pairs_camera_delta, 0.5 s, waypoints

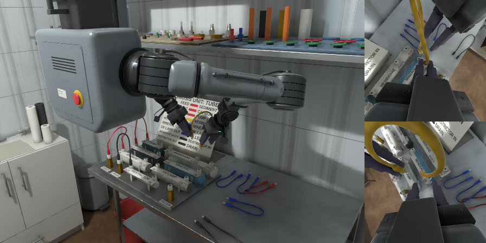R 107 85 1256, -33 61 72, 89 -5 45, 36. L 32 50 1273, 57 81 14, -28 35 -89, 12. Base. Camera 1615, -3 -94 -35

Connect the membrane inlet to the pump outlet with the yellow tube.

R: position x=-17 y=+13 z=+32 rotation rx=-5.2 ry=+7.7 rz=+3.0 grip=-36 | L: position x=+0 y=+0 z=+0 grip=-12 | base forward=+0 left=+0 turn_left=+0.0
